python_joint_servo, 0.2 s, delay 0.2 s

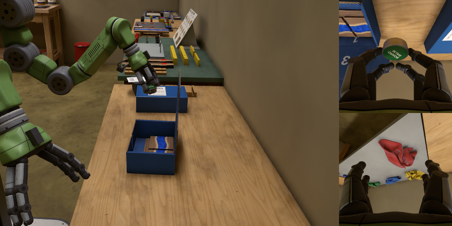R joints 41 -22 69 90 140 133 29, 442 -465 194, 48 -22 -85, 42 91 0, 126, tips 18 -74 147, 18 74 147, -18 74 147, -18 -74 147. L joints 0 1 45 93 129 137 38, 590 200 192, 53 0 -85, 0 100 0, 49, tips 18 31 146, 18 -33 146, -18 -10 141, -18 8 141. Torso joints 671. Base. Camera 670 -940 603, -1 91 -42, 100 3 4
right.servo_j([0.722, -0.387, 1.196, 1.575, 2.438, 2.328, 0.511])
right.gripper.move(0.126)
right.move_thumb(0.018, -0.074, 0.147)
right.move_index(0.018, 0.074, 0.147)
right.move_middle(-0.018, 0.074, 0.147)
right.move_ring(-0.018, -0.074, 0.147)
left.servo_j([0.009, 0.015, 0.788, 1.628, 2.248, 2.388, 0.666])
left.gripper.move(0.049)
left.move_thumb(0.018, 0.031, 0.146)
left.move_index(0.018, -0.033, 0.146)
left.move_middle(-0.018, -0.010, 0.141)
left.move_ring(-0.018, 0.008, 0.141)
torso.move(0.671)
base.move(0.000, 0.000, 0.000)

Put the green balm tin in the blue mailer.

right.move_thumb(0.019, -0.074, 0.147)
right.move_index(0.018, 0.073, 0.147)
right.move_middle(-0.018, 0.073, 0.147)
right.move_ring(-0.018, -0.073, 0.147)
left.servo_j([-0.207, 0.072, 0.688, 1.590, 2.195, 2.306, 0.882])
left.gripper.move(0.034)
left.move_thumb(0.018, 0.016, 0.142)
left.move_index(0.018, -0.010, 0.140)
left.move_middle(-0.018, -0.009, 0.140)
